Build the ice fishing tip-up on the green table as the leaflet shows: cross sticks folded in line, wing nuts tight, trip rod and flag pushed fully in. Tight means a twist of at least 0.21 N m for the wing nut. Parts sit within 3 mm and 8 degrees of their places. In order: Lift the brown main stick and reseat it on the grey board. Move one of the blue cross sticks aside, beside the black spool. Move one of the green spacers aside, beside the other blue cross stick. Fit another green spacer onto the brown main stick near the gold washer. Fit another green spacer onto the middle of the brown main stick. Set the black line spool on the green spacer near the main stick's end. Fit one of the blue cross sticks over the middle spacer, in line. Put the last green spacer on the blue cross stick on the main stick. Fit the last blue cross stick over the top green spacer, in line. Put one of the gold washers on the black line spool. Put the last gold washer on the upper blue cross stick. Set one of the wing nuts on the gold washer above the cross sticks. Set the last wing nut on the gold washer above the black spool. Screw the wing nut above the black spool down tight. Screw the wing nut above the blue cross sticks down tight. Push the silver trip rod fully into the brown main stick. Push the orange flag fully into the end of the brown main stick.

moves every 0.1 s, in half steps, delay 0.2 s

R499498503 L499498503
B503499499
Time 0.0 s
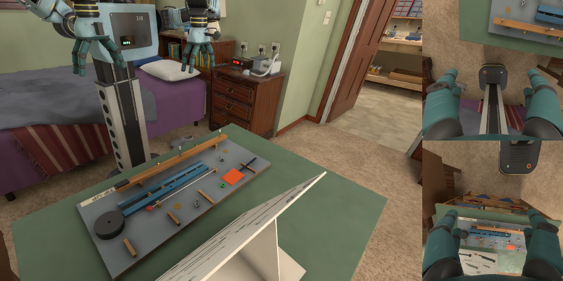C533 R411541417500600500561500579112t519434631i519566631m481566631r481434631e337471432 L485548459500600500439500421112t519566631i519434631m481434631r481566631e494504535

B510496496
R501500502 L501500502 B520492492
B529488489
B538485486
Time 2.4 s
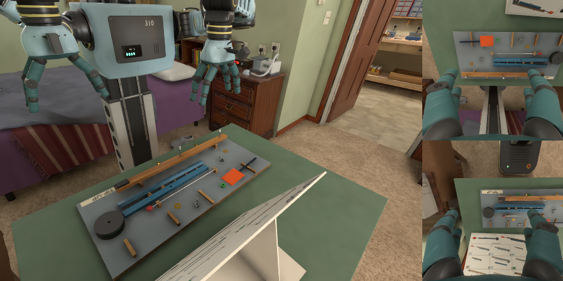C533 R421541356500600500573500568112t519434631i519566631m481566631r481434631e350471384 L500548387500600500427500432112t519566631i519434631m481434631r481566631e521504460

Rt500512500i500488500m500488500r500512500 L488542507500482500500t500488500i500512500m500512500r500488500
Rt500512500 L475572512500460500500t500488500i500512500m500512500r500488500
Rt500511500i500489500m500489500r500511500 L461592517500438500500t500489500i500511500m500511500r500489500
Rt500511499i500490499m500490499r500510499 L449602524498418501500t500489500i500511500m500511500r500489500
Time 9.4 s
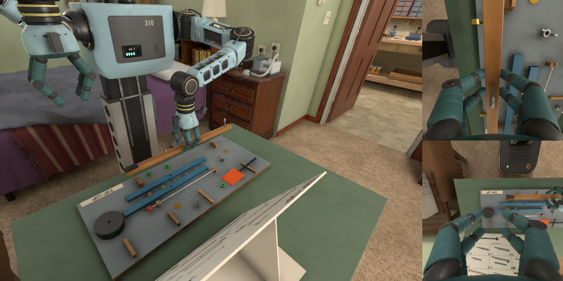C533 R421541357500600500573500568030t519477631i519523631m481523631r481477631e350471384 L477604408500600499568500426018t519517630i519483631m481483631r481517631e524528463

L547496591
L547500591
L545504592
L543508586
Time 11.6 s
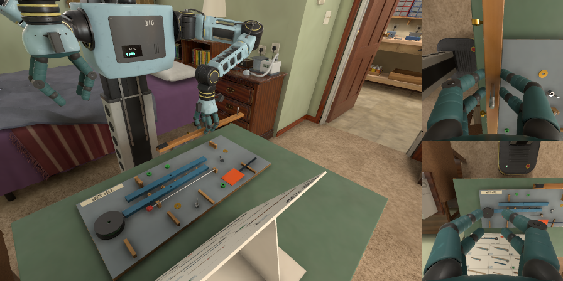C533 R421541358501600501573498568030t519477631i519523631m481523631r481477631e350471384 L493606439499600500568500427018t519517630i519483631m481483631r481517631e537524496

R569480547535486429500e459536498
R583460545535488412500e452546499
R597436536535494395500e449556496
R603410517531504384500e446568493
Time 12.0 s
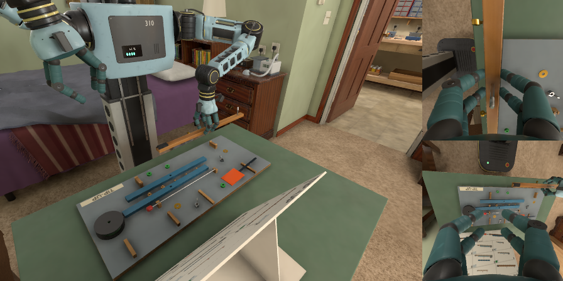C533 R429540364526595517564470571030t519477631i519523631m481523631r481477631e345474384 L493606439499600500568500427018t519517630i519483631m481483631r481517631e537524496

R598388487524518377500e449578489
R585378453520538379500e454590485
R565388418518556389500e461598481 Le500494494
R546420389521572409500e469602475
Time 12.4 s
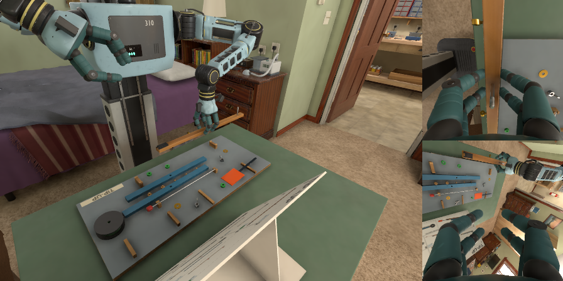C533 R447526368575559532531428561030t519477631i519523631m481523631r481477631e337484383 L493606439499600500568500427018t519517630i519483631m481483631r481517631e537524496

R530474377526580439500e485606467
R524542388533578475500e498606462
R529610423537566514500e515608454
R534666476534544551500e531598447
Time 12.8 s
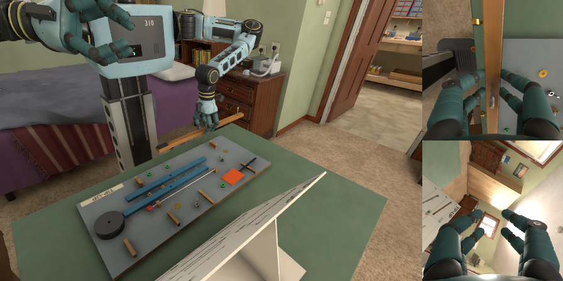C533 R457510351600506503504411546030t519477631i519523631m481523631r481477631e332499380 L493606439499600500568500427018t519517630i519483631m481483631r481517631e537523495

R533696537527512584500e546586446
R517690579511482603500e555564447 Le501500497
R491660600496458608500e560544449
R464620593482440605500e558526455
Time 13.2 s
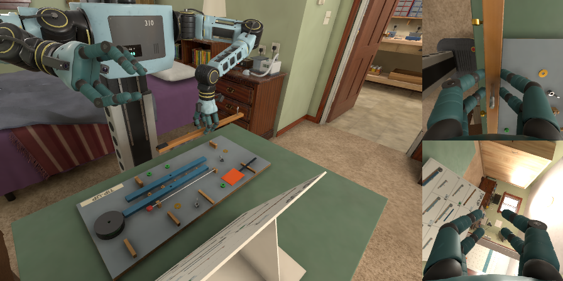C533 R462533341594525476531408525030t519477631i519523631m481523631r481477631e335515372 L493606439500600500568500427018t519517630i519483631m481483631r481517631e537523495

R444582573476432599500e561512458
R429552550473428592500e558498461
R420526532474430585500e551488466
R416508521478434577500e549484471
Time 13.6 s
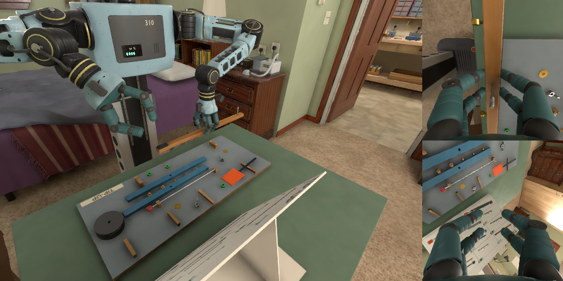C533 R457557356568574495568441544030t519477631i519523631m481523631r481477631e344521366 L493606439500600500568500427018t519517630i519483631m481483631r481517631e537524495

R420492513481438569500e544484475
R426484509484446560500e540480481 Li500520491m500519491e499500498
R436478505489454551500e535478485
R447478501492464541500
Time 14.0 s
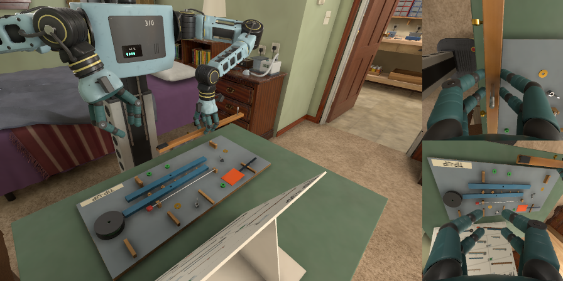C533 R443561361530596502562479576030t519477631i519523631m481523631r481477631e351519361 L493606439500600500568500427018t519517630i519483631m481483631r481517631e537524495

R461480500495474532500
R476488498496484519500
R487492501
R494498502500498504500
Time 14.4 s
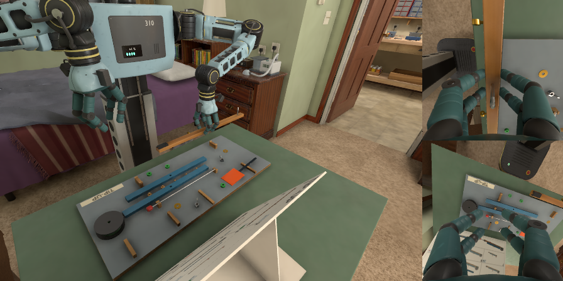C533 R433558361504600501545497589030t519477631i519523631m481523631r481477631e355516359 L493606439500600500568500427018t519517631i519483631m481483630r481517631e537524495

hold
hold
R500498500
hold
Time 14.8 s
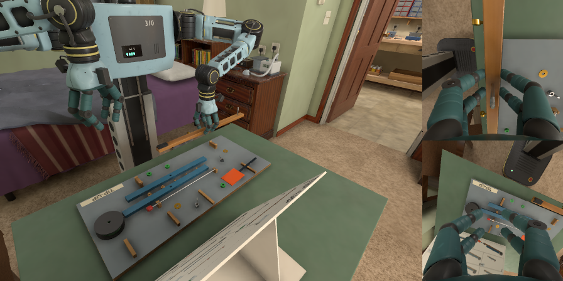C533 R432557361500600501542500591030t519477631i519523631m481523631r481477631e356515359 L493606439500600500568500427018t519517631i519483631m481483630r481517631e537524495

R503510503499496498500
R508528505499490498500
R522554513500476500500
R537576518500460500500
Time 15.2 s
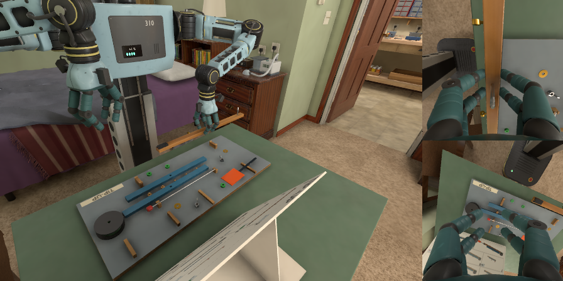C533 R432557361500600501542500591030t519477631i519523631m481523631r481477631e357515359 L493606439499600500568500427018t519517631i519483631m481483630r481517631e537524495

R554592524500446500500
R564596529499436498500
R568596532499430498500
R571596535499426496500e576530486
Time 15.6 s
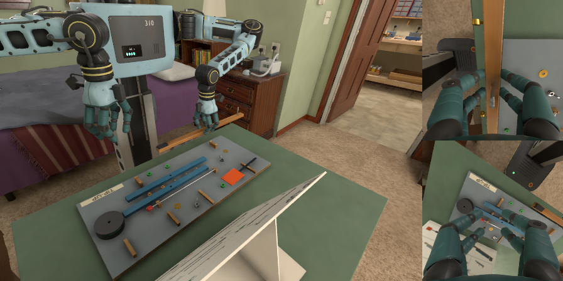C533 R437569363499600501524499597030t519477631i519523631m481523631r481477631e361519357 L493606439500600500568500427018t519517631i519483631m481483630r481517631e537524495

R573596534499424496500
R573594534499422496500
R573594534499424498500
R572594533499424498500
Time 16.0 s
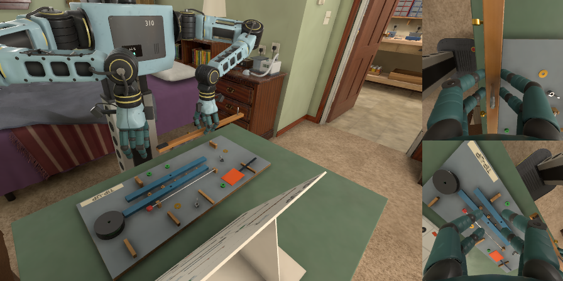C533 R449585368499600501483499599030t519477631i519523631m481523631r481477631e374524354 L493606439500600500568500427018t519517631i519483631m481483630r481517631e537524495

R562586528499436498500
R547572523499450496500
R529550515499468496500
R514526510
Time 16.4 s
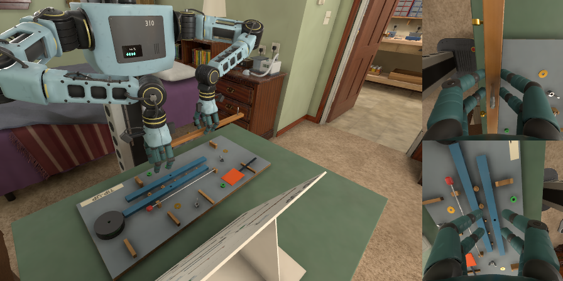C533 R461600373499600501444498583030t519477631i519523631m481523631r481477631e388531355 L493606439500600500568500427018t519517631i519483631m481483630r481517631e537524495

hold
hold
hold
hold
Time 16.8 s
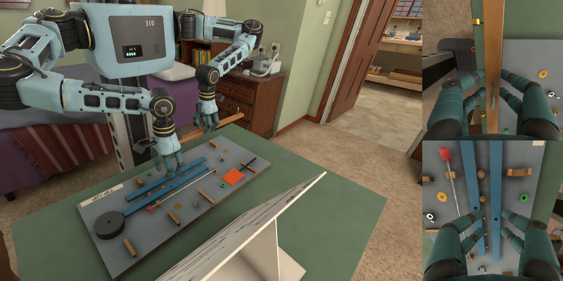C533 R465607375500600501433499574030t519477631i519523631m481523631r481477631e393534356 L493606439499600500568500427018t519517631i519483631m481483630r481517631e537524495

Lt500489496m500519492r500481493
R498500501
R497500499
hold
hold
